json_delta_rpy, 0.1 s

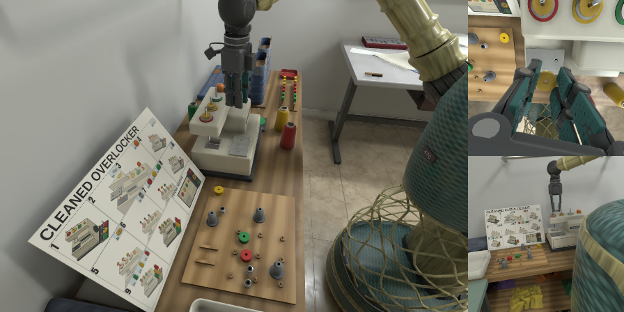R 774 -64 266, -1 1 -100, -39 -92 -1, 24. Base. Camera 750 582 617, 4 -75 -66, -100 -5 0

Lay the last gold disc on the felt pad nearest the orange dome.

{"arm": {"position": {"x": 13.2, "y": -21.4, "z": 1.1}, "grip": 0.19}}
